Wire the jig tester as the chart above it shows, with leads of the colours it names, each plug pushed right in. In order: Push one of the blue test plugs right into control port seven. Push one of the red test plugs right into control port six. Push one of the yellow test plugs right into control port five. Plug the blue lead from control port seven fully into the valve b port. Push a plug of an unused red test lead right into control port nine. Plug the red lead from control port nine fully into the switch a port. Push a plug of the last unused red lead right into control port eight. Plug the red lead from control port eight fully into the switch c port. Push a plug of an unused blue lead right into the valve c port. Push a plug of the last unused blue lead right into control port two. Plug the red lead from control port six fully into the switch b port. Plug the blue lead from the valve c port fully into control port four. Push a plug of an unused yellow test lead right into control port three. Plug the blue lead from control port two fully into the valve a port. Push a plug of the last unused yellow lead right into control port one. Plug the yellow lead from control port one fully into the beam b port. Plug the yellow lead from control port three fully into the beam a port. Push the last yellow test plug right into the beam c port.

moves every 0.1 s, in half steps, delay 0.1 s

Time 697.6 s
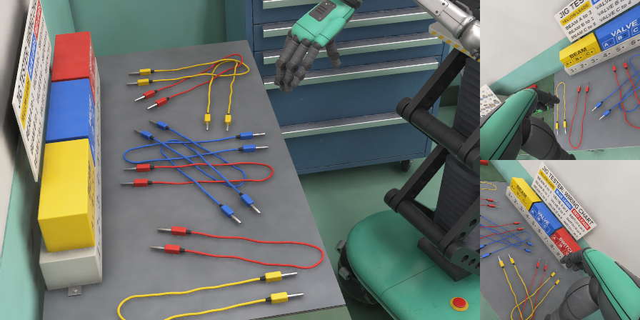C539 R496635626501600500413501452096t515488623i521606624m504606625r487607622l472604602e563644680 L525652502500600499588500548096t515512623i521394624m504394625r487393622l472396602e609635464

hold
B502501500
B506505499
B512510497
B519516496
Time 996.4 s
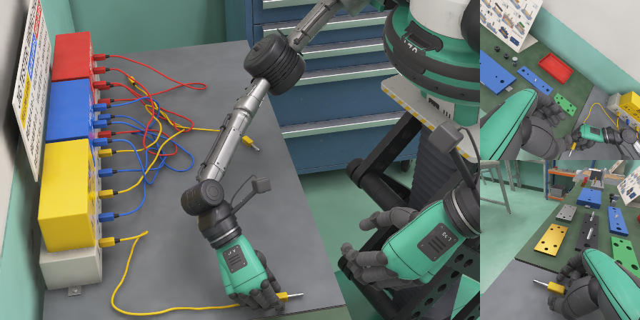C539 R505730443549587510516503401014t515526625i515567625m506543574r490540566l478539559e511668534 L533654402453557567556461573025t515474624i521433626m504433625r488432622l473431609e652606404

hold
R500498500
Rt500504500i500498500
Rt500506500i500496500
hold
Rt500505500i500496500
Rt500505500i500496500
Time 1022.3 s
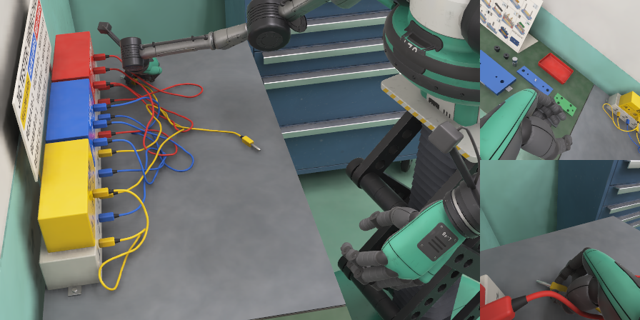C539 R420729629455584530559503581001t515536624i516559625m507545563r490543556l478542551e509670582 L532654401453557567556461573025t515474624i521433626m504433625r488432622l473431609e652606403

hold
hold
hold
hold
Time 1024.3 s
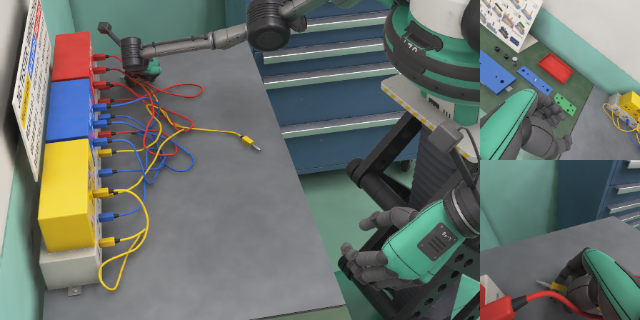C539 R420729629455584530559503581001t515536624i516559625m507545563r490543556l478542551e509670582 L532654401453557567556461573025t515474624i521433626m504433625r488432622l473431609e652606403

hold
hold
hold
hold
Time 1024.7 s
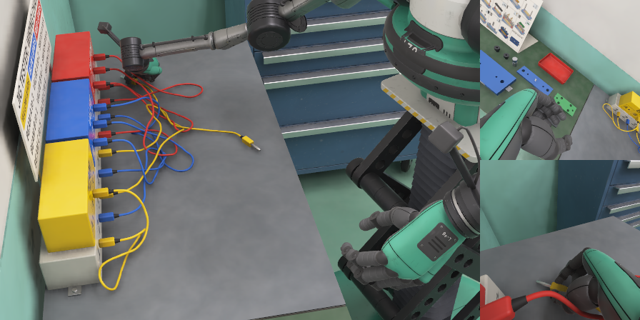C539 R420729629455584530559503581001t515536624i516559625m507545563r490543556l478542551e509670582 L532654401453557567556461573025t515474624i521433626m504433625r488432622l473431609e652606403

hold
hold
hold
hold
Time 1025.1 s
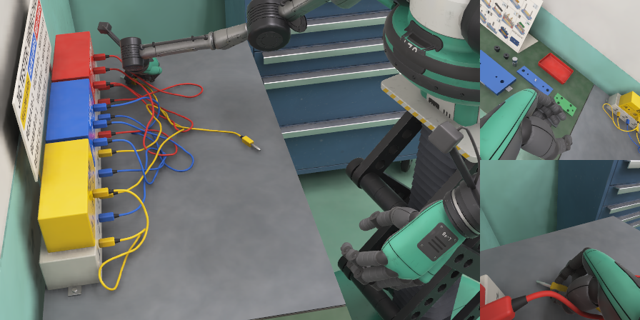C539 R420729629455584530559503581001t515536624i516559625m507545563r490543556l478542551e509670582 L532654401453557567556461573025t515474624i521433626m504433625r488432622l473431609e652606403

hold
hold
hold
hold
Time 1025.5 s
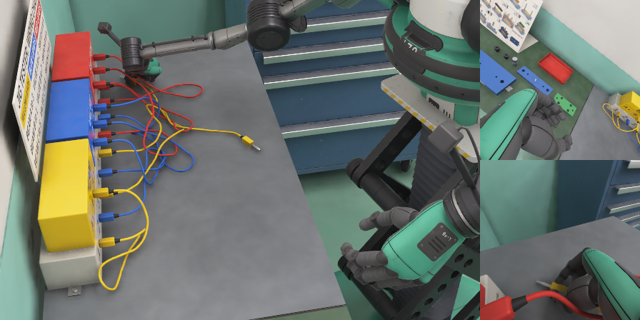C539 R420729629455584530559503581001t515536624i516559625m507545563r490543556l478542551e509670582 L532654401453557567556461573025t515474624i521433626m504433625r488432622l473431609e652606403

hold
hold
hold
hold
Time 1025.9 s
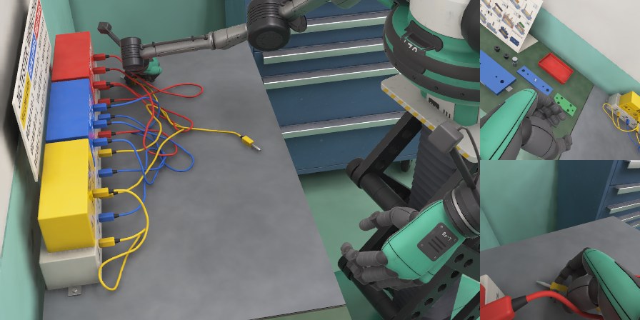C539 R420729629455584530559503581001t515536624i516559625m507545563r490543556l478542551e509670582 L532654401453557567556461573025t515474624i521433626m504433625r488432622l473431609e652606403

hold
hold
hold
hold
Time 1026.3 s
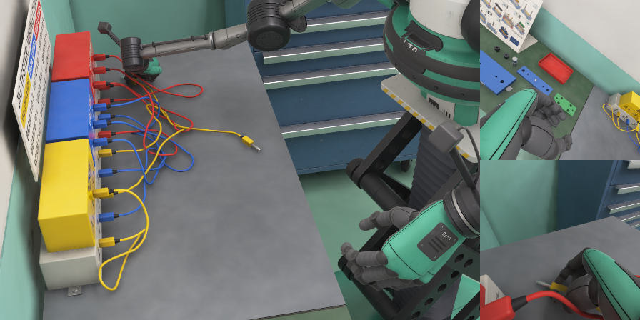C539 R420729629455584530559503581001t515536624i516559625m507545563r490543556l478542551e509670582 L532654401453557567556461573025t515474624i521433626m504433625r488432622l473431609e652606403

hold
hold
hold
hold
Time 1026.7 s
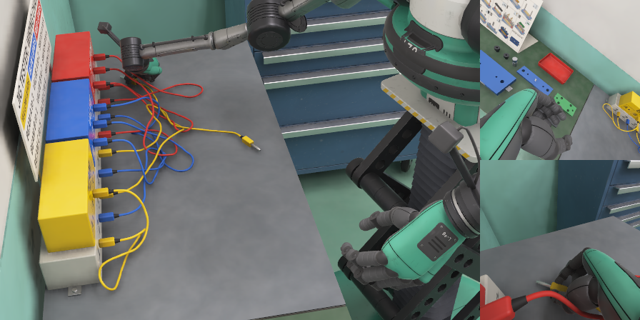C539 R420729629455584530559503581001t515536624i516559625m507545563r490543556l478542551e509670582 L532654401453557567556461573025t515474624i521433626m504433625r488432622l473431609e652606403

hold
hold
hold
hold
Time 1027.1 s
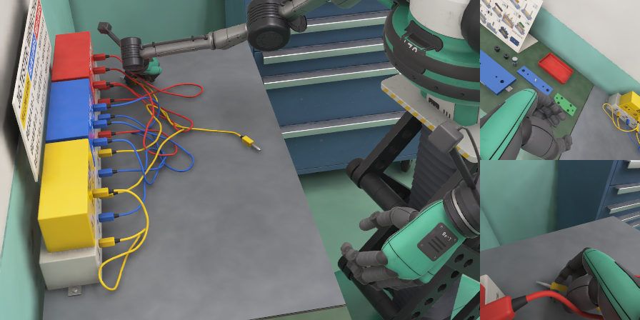C539 R420729629455584530559503581001t515536624i516559625m507545563r490543556l478542551e509670582 L532654401453557567556461573025t515474624i521433626m504433625r488432622l473431609e652606403

hold
hold
R521494520500486500500e547530545
R541486538500474500500
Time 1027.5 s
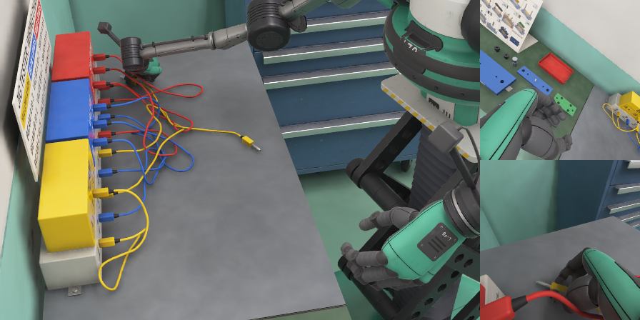C539 R420729629455584529558503581001t515536624i516559625m507545563r490543556l478542551e509670582 L532654401453557567556461573025t515474624i521433626m504433625r488432622l473431609e652606403

R568484547500460500500e629558590
R582482547500454500500e645546582
R598486544500450500500e660528583
R605488538500448500500e661502579
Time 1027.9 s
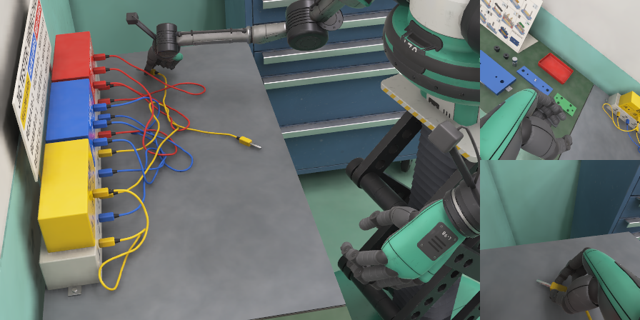C539 R434726637449584515533503594001t516536625i516559625m507545563r490543556l478542551e532680597 L533654402453557567556461573025t515474624i521433626m504433625r488432622l473431609e652606403

R606492528502448500500e662484567
R609492521502448502500e657468551
R608494509502446502500e650456539
R608492499500446500500e642440530
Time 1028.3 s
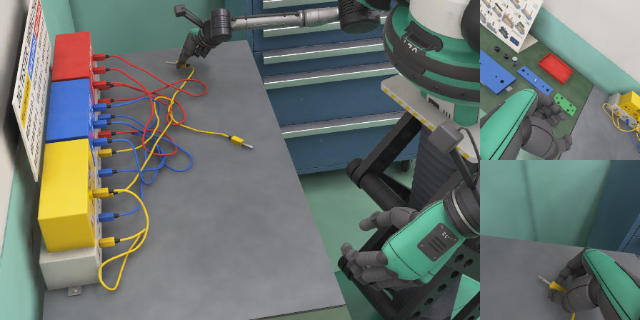C539 R457725640446584494492502600002t520535625i516559625m507545563r490543556l478542551e571675613 L532654401453557567556461573025t515474624i521433626m504433625r488432622l473431609e652606403

R605492483500446500500t495518493i503485495e630430522
R603490467500448500500e620424512
R593490449500450502500t491518493e605440491
R581490431500454502500e588462472
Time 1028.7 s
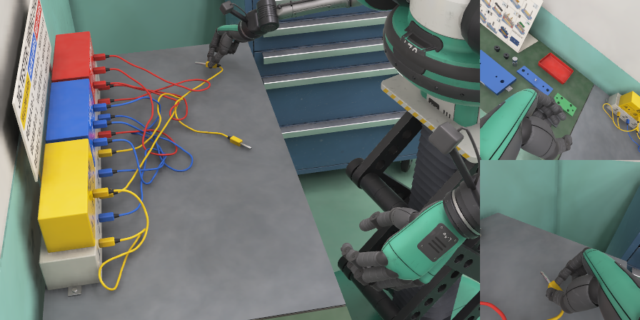C539 R475724634451584477461502592001t523535625i516558625m507545563r490543556l478542551e590665615 L533654401453557567556461573025t515474624i521433626m504433625r488432622l473431609e652606403

R563490414500460500500e572486457
R546490402500466500500e556500455
R523484392500472500500i502483493e536506461
R506482390498480500500t504516494e521508475
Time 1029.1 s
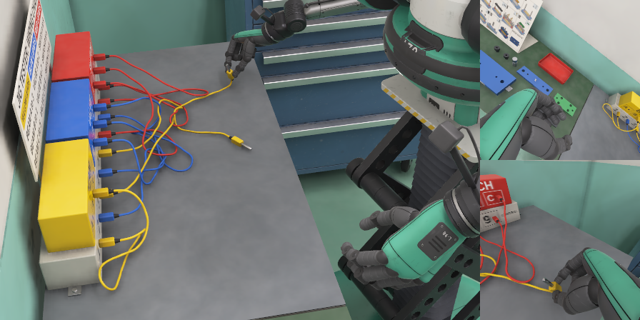C539 R487722616458584466439501579000t510537624i517559625m507545563r490543556l478542551e606661608 L533654402453557567556461573025t515474624i521433626m504433625r488432622l473431609e652606404

R490472390498488500500t508516495e504518481
R478470392e491536477
R466464395498500500500e477554468
R461462398498504502500e459554480
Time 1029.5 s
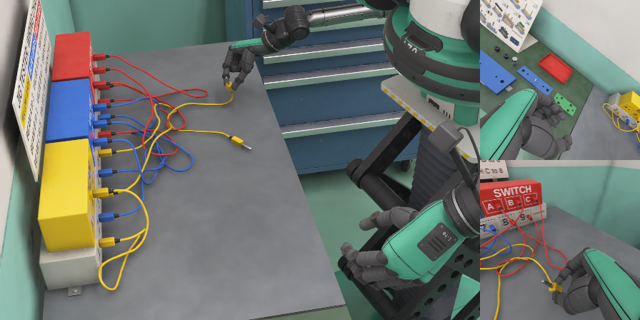C539 R485716593460584463433501574001t511535624i516558625m507545563r490543556l478542551e608666602 L533654402453557567556461573025t515474624i521433626m504433625r488432622l473431609e652606404

R459464398498508502500t506519494i502485495e446556485
R461468396498510500500e434558488
R464470393498512500500e423560478
R468474392500514500500e417562467
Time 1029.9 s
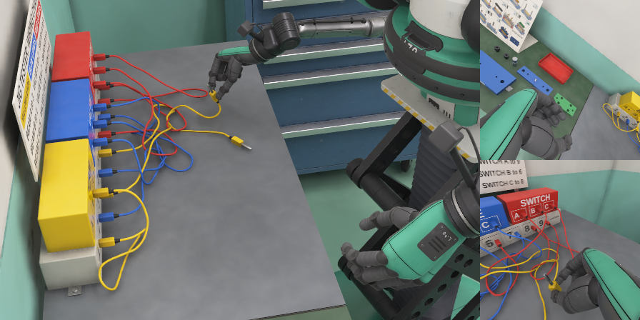C539 R476708570457583465439501579001t515537624i516560626m507545563r490543556l478542551e594680597 L532654402453557567556461573025t515474624i521433626m504433625r488432622l473431609e652606404

R472476392500516500500e417564447
R473480387498516500500e412558437
R474482385498516500500t504516494i503483493e401548442
R476482384498516500500e397538441
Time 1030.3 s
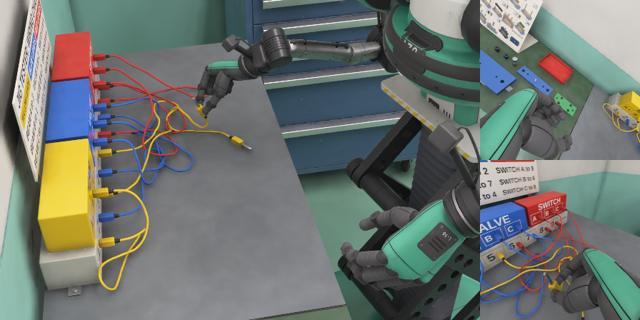C539 R472704551453583470447500585001t515537624i516560626m507545563r490543556l478542551e581690588 L533654401453557567556461573025t515474624i521433626m504433625r488432622l473431609e652606404

R477484388498516500500e396528437
R478484390498516500500e409520420
R482486401500514498500e430512415
R486486419500510498500
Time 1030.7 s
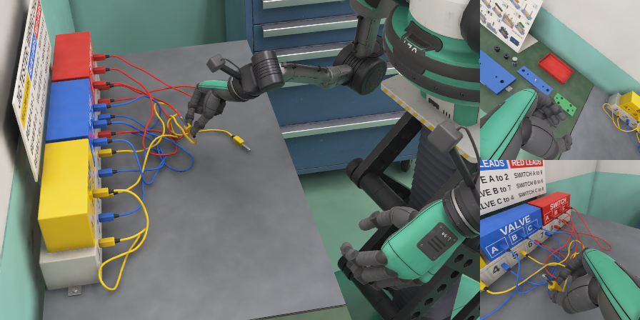C539 R467701529449583477458500591001t515535625i516559625m507545563r490543556l478542551e560696575 L532654402453557567556461573025t515474624i521433626m504433625r488432622l473431609e652606404

R491490451t504518493i502485494
R498496480498502500500
hold
hold
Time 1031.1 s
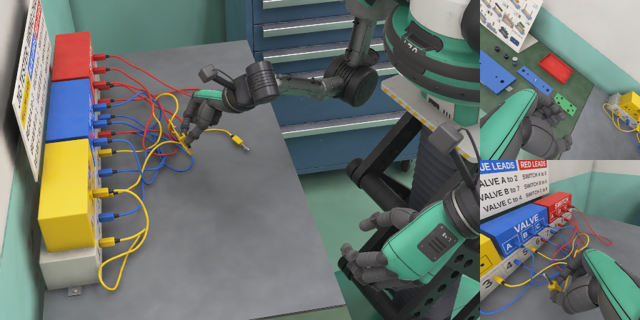C539 R465699520448583479462500592001t515536624i516559625m507545563r490543556l478542551e554697563 L532654401453557567556461573025t515474624i521433626m504433625r488432622l473431609e652606403

R500500500
hold
hold
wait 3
R507506478
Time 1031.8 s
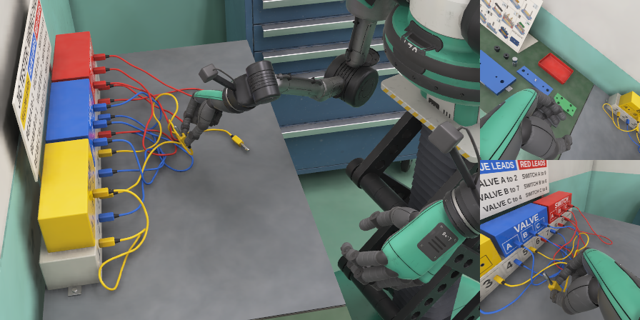C539 R465699520448583478462500592001t515536624i516559625m507545563r490543556l478542551e554697564 L532654402453557567556461573025t515474624i521433626m504433625r488432622l473431609e652606403

R517512455500500498500
R525518435500502498500
R527518428499504496500
R528520424499504496500e497496449
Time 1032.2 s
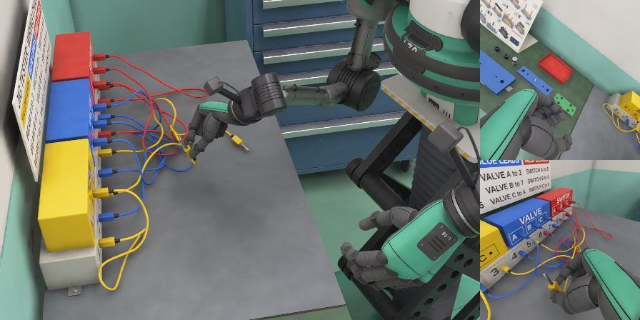C539 R469702511449583479462500593001t515536624i516559625m507545563r490543556l478542551e555697559 L532654402453557567556461573025t515474624i521433626m504433625r488432622l473431609e652606404

R528520424499504496500e485494460
R526522425497502497500t505518494e471492470
R524524425497502497500e461490472
R522530425497502497500e459488472
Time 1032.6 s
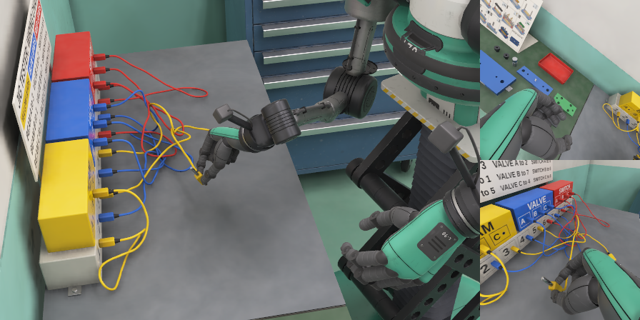C539 R474707496450584480465501594001t514536624i516559625m507545563r490543556l478542551e552696550 L532654402453557567556461573025t515474624i521433626m504433625r488432622l473431609e652606404

R522534425499502496500e460484468
R521538428499502494500t508518494e463480463
R515540429497502495500t511518494e465478461
R504546434497502495500e462476459
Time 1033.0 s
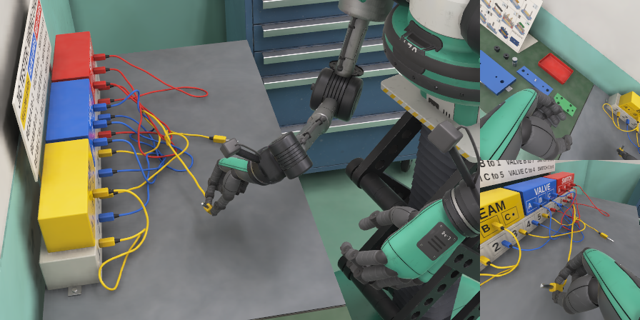C539 R478714482451585482468501595001t511536624i516560625m507545563r490543556l478542551e544692544 L532654402453557567556461573025t515474624i521433626m504433625r488432622l473431609e652606404

R493550442497502495500e461474462
R483544459e463476471
R478532476e470480484
R484518491498500498500e482490494
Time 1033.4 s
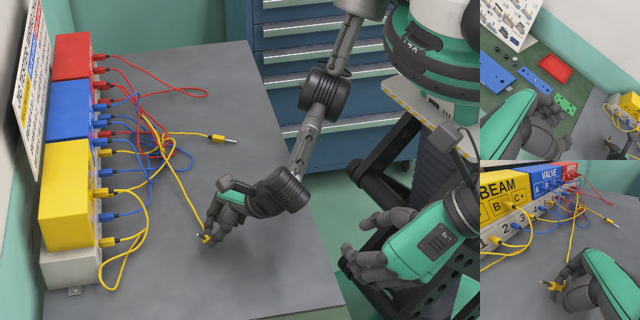C539 R476723473452586483470502595002t515536625i516560625m507545563r490543556l478542551e536687536 L532654401453557567556461573025t515474624i521433626m504433625r488432622l473431609e652606404

hold
hold
hold
hold
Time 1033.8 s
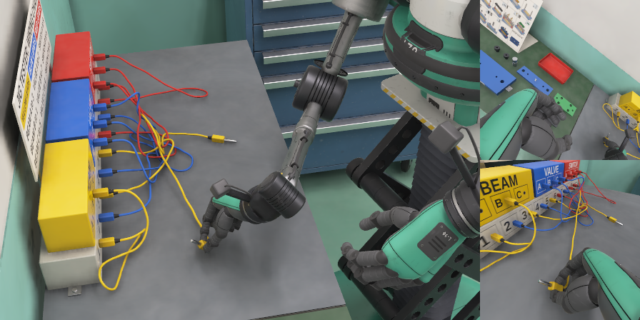C539 R474725472452586482470503595002t515536625i516560625m507545563r490543556l478542551e534686535 L533654402453557567556461573025t515474624i521433626m504433625r488432622l473431609e652606403

hold
hold
hold
hold
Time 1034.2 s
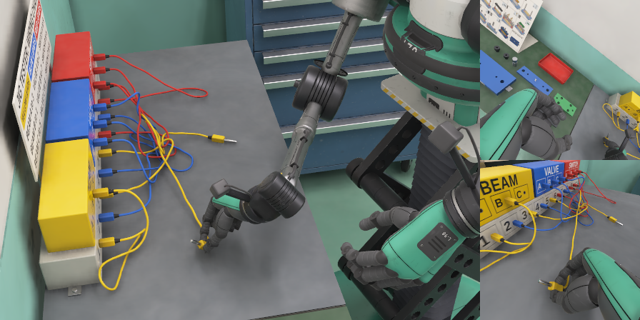C539 R474725472452586482470503595002t515536625i516560625m507545563r490543556l478542551e534686535 L532654402453557567556461573025t515474624i521433626m504433625r488432622l473431609e652606403

hold
hold
hold
R497502503e493498504
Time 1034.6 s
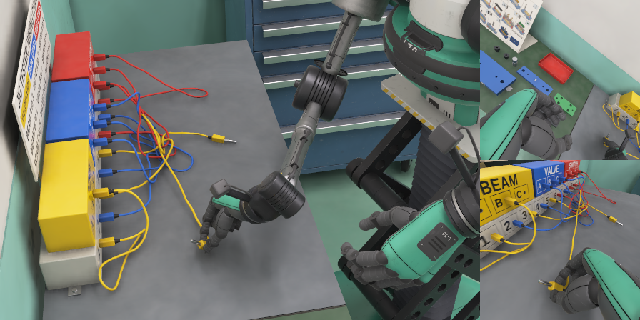C539 R474725472452586482470503595002t515536625i516560625m507545563r490543556l478542551e534686535 L532654402453557567556461573025t515474624i521433626m504433625r488432622l473431609e652606403

R495504505e487496507
R493506506e485496507
R493506506e487498505
R491506506
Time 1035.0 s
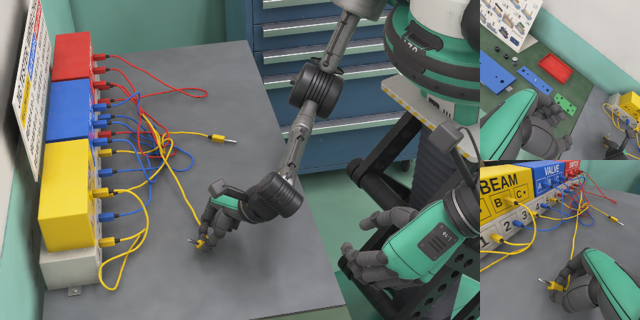C539 R473726473452586482470503595002t517535625i516559625m507545563r490543556l478542551e531685537 L533654402453557567556461573025t515474624i521433626m504433625r488432622l473431609e652606403

R491506506
R491506506
R493508508500502500500
R493508508
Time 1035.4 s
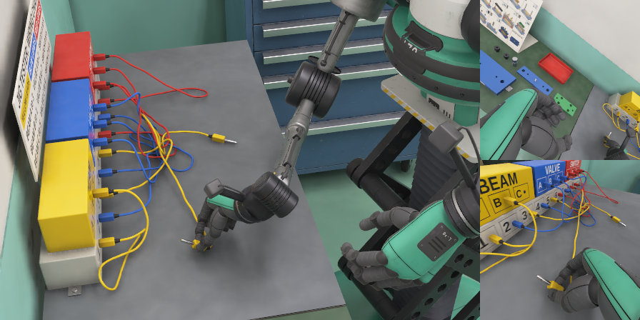C539 R471726474452586482470503595002t519536625i516559625m507545563r490543556l478542551e530685537 L533654401453557567556461573025t515474624i521433626m504433625r488432622l473431609e652606404

R493508508
R491506506t500518493i502485495
R491506506e506502499
R491506506
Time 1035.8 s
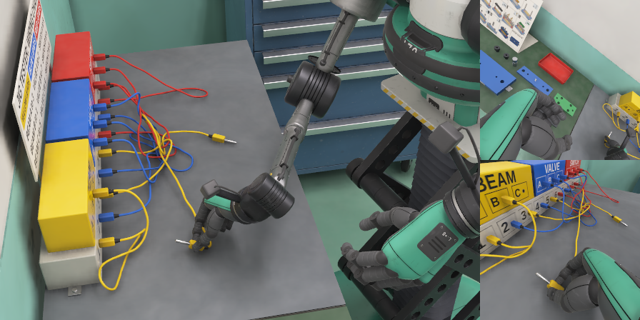C539 R470728476452586483471503596001t521537625i516560625m507545563r490543556l478542551e530685538 L533654401453557567556461573025t515474624i521433626m504433625r488432622l473431609e652606404

R493508506t498516494i503483494
R493508506
R493508506502502500500
R493508506
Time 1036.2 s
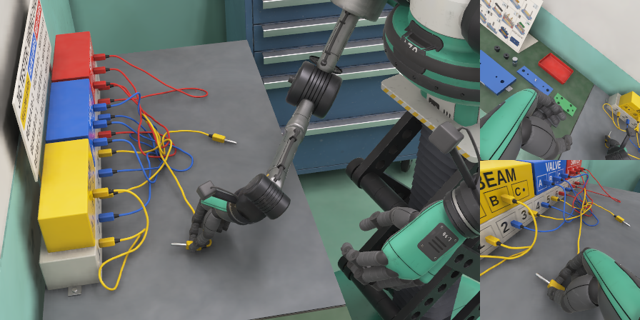C539 R468729477452586483471503596000t521537624i516560625m507545563r490543556l478542551e531686538 L533654401453557567556461573025t515474624i521433626m504433625r488432622l473431609e652606403

R502496498498500500500t497515494
R505494497498498500500
R504496499
hold
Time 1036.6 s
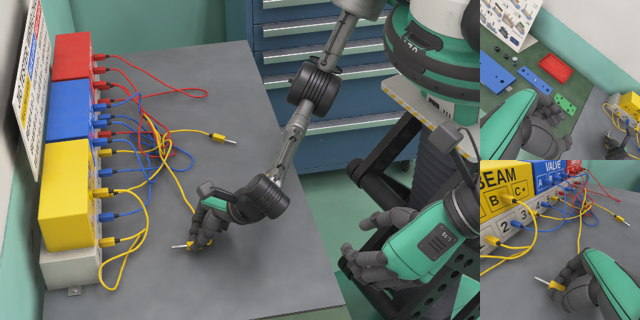C539 R469729476453586483471503596001t519537624i516560625m507545563r490543556l478542551e531686538 L533654401453557567556461573025t515474624i521433626m504433625r488432622l473431609e652606403

hold
hold
R500500500500502500500t498516494
R500502500502502502500
R500502500502502502500e492494493
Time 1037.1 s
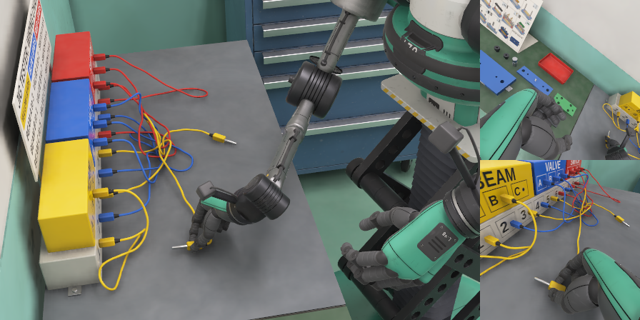C539 R469729476452586483471503596001t518537624i516560625m507545563r490543556l478542551e531686538 L532654401453557567556461573025t515474624i521433626m504433625r488432622l473431609e652606403

R500502500502502502500e491494496
R500504500
hold
R500504500
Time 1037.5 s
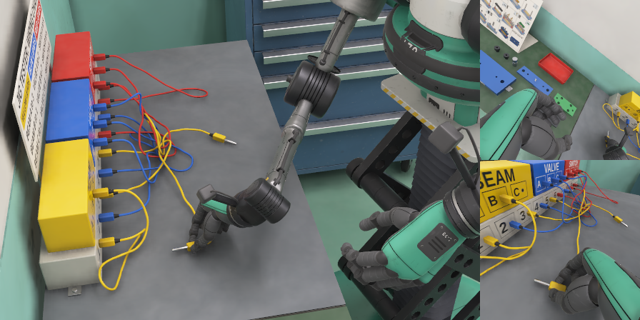C539 R468730477451586485472501596001t518536624i516560625m507545563r490543556l478542551e530685537 L532654401453557567556461573025t515474624i521433626m504433625r488432622l473431609e652606403

R500500500
Rt498516494i503482493
hold
hold
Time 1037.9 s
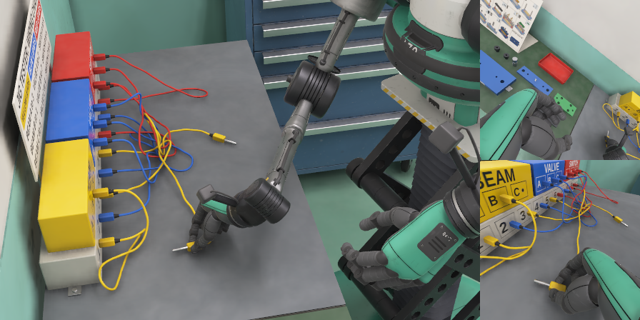C539 R468730476451586485472501596001t517536624i516560625m507545563r490543556l478542551e530685537 L533654401453557567556461573025t515474624i521433626m504433625r488432622l473431609e652606403

hold
hold
hold
hold
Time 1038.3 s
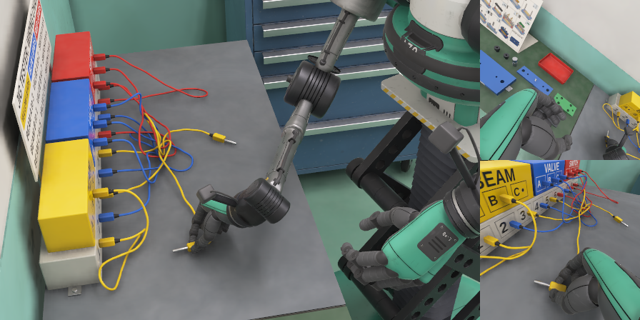C539 R468730476451586485472501596001t517536624i516560625m507545563r490543556l478542551e530685537 L533654401453557567556461573025t515474624i521433626m504433625r488432622l473431609e652606403

hold
hold
hold
hold
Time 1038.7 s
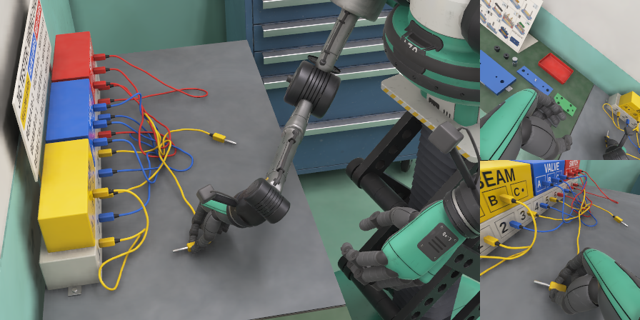C539 R468730476451586485472501596001t517536624i516560625m507545563r490543556l478542551e530685537 L533654401453557567556461573025t515474624i521433626m504433625r488432622l473431609e652606403

hold
hold
R497478503500502500500
R491458504498504500500
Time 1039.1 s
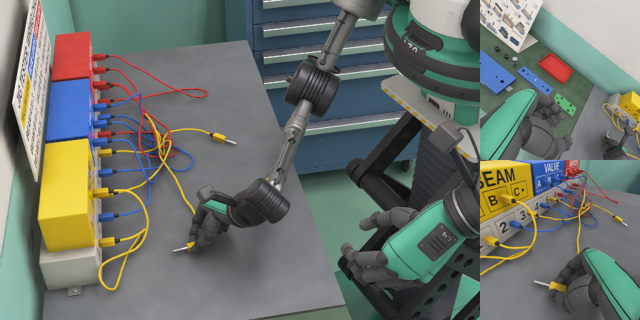C539 R468729477451586485472501596001t517536624i516560625m507545563r490543556l478542551e530685537 L533654401453557567556461573025t515474624i521433626m504433625r488432622l473431609e652606403

R480442504494506499500
R477442505491508498500
R471442506489508496500
R466446505489510496500
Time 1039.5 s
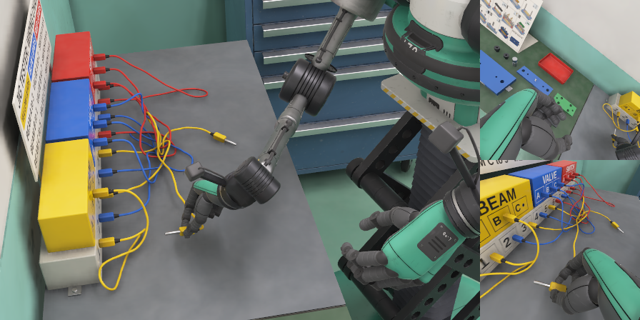C539 R464717477452586483477507597001t515536624i516560625m507545563r490543556l478542551e527683538 L533654401453557567556461573025t515474624i521433626m504433625r488432622l473431609e652606403

R460450503487510497500
R455454500487510497500
R449462499487510497500
R446470496489510496500e470470484
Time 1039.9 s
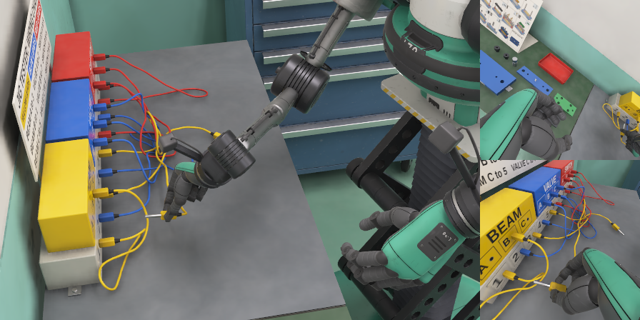C539 R457708478453586479484515597001t515536624i516560625m507545563r490543556l478542551e524680536 L532654401453557567556461573025t515474624i521433626m504433625r488432622l473431609e652606403

R441482493489508498500e466466485
R441488491489508498500e462460488
R446492489492506500500e468460487
R455492492496504501500e472462486
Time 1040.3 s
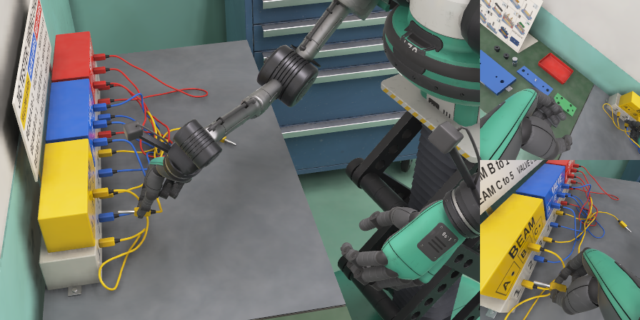C539 R445705476453585475490523597001t515536624i516560625m507545563r490543556l478542551e517674533 L532654401453557567556461573025t515474624i521433626m504433625r488432622l473431609e652606404

R474496493
R489498498
hold
hold
